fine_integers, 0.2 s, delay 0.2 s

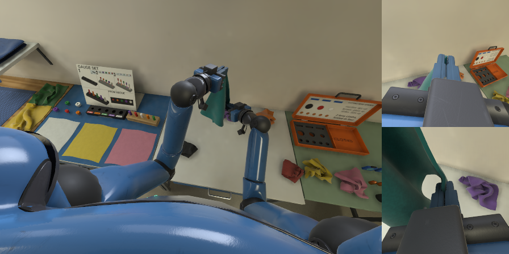R 614 -91 1113, 74 51 -44, 57 -82 0, 6. L 574 -27 1345, 84 -49 -21, -49 -87 9, 5. Base. Head 10 58. Camera 99 12 1688, 52 9 -85, 17 -98 0
61376,-9086,111271,-23156,-7214,-14451,612,57371,-2731,134452,21284,-4794,16850,508,0,0,0,1738,10132

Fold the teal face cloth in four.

61206,-9153,111281,-23178,-7428,-14440,289,57212,-2593,134375,21360,-4951,16821,671,-3,15,2,1757,10131
